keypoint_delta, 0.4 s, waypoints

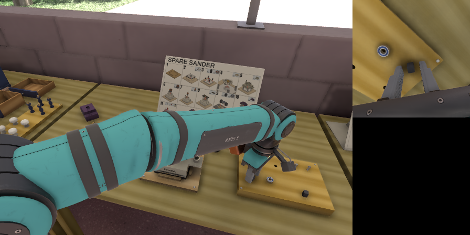R 252 540 412, 0 100 0, -76 0 -65, 32. Camera 1434, 1 60 80, 100 -1 0

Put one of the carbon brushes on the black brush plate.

R499501500478500481522500518
